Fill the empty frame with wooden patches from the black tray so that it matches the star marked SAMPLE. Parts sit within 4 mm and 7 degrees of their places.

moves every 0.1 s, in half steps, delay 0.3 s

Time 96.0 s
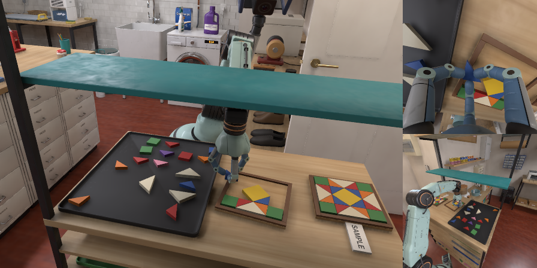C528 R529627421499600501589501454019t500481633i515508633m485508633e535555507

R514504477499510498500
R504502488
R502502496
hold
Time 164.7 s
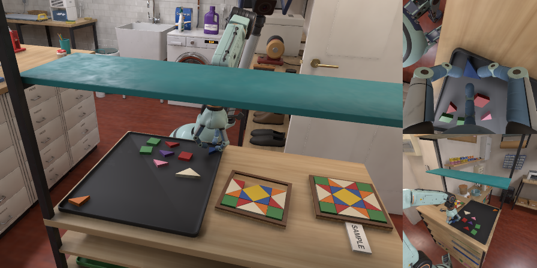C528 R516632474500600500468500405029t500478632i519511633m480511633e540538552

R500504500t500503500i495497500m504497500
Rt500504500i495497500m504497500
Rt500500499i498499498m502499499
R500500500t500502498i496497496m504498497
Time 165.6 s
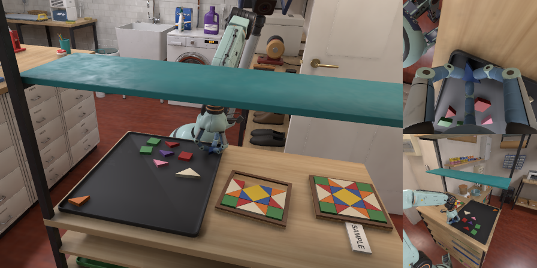C528 R516633475500600500468500405019t500480632i514507632m484508632e540538552

R517460465502506499500
R529474445500510500500
R538490430500512500500
R547498412500514500500
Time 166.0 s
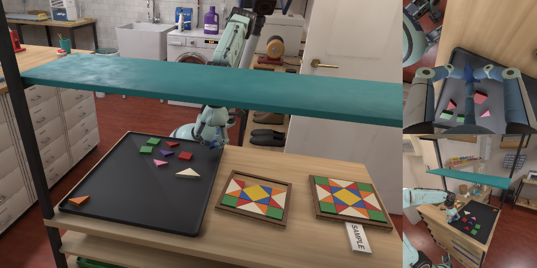C528 R517626472500600500466500406019t500481632i514508632m484509632e540538551

R555500397499516498500
R559502392499516498500
R559504392499516498500
R550512405497516499500
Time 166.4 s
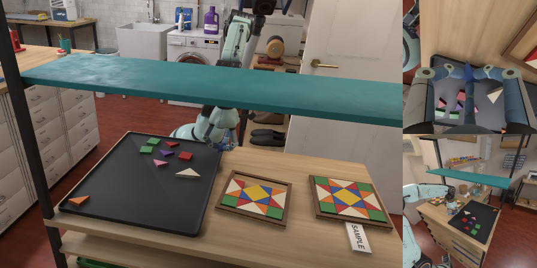C528 R526624455499600501457500410019t500481632i514508632m484509632e538541536

R543520419497514499500
R532522439499510498500
R524520456499506498500
R512512475497504499500t500504497i495497496m506497496
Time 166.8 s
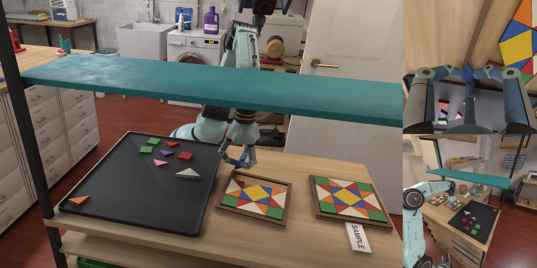C528 R537625433499600501447500415019t500481632i514508632m484509632e538549517

R507506488t500503498i496498498m505498497
hold
hold
hold
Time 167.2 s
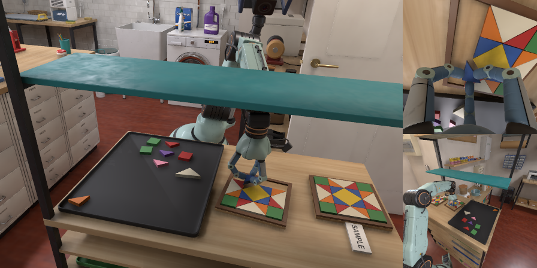C528 R541629425500600500443500418019t500481632i514508632m484509632e539553511

hold
hold
R499500498497500499500
R499500498494500499500
R499500498494498499500
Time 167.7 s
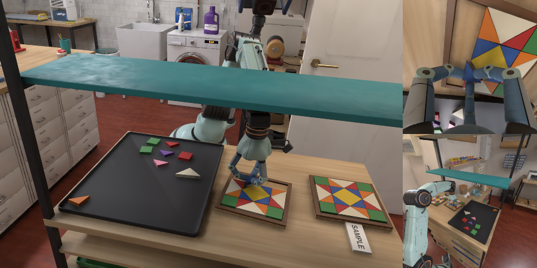C528 R541629425500600500443500418019t500481632i514508633m485509632e539553511

R499500498494498499500
R499502498494498499500
hold
R500504500
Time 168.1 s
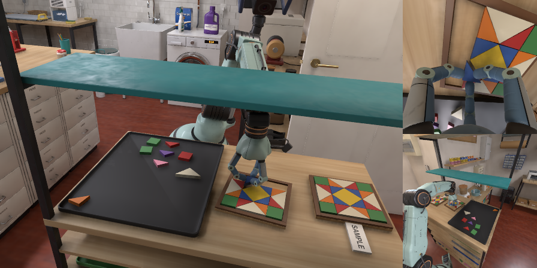C528 R541629424501600496444497417019t500481632i514508633m485509632e539552513

R500506500
R500508500
R500508500
R499508498
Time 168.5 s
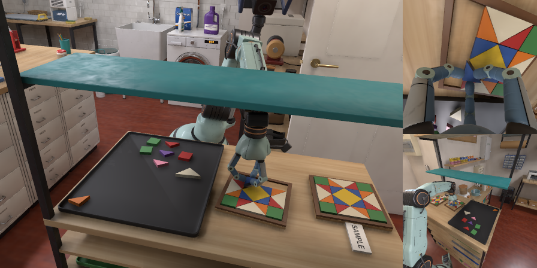C528 R541630424501600495444496417019t500481632i514508633m485509632e539551513

R497506495
R493504493
hold
hold
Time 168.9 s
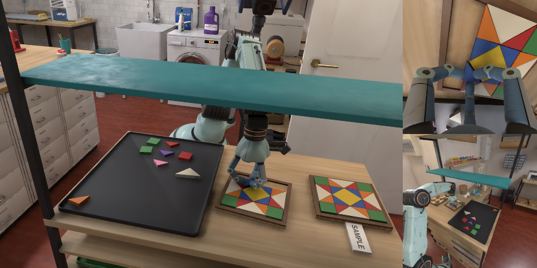C528 R541631424501600495444496417019t500481632i514508633m485509632e539552512

hold
Rt500502499i498499499m502498498
Rt500499500i499500500m501500500
Rt500498500i502501500m498501500
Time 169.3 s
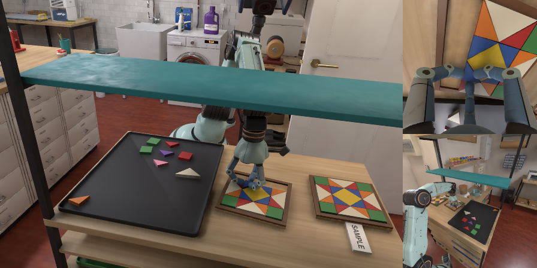C528 R540632423501600495444496417019t500481632i514508633m485509632e539552512

Rt500495500i504502500m496503500
Rt500490501i511506500m491506500
Rt500490500i513507500m489506500
Ri510506500
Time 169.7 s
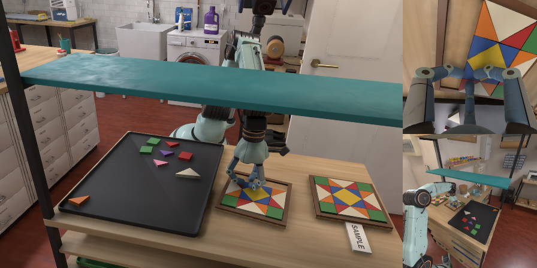C528 R540631423501600495444496417023t500478632i515509633m483510632e539552512

Rt500496500
Rt500499500
hold
R500496500
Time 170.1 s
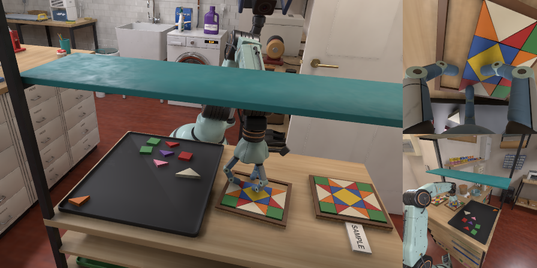C528 R540631423501600495444496417047t500469632i527515633m473515632e539552512

R500486500
R493480507500498500500
R482480519500492500500
R464482536501482502500
R447482551499476503500
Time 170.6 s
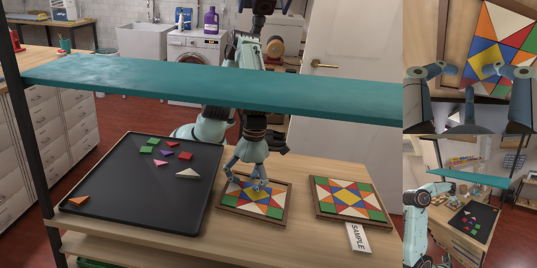C528 R540630423501600495444496417048t500468632i528516633m472516632e538551513

R433484565501470502500
R420484579502462503500
R413488586502458503500
R412494589502458503500
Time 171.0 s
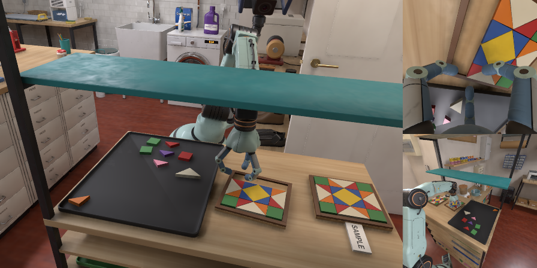C528 R531626432501600494457495410048t500468632i528516633m472516632e536546523

R410500590502458503500
R410500590504458502500
R410500590504458502500
R408500589503458505500
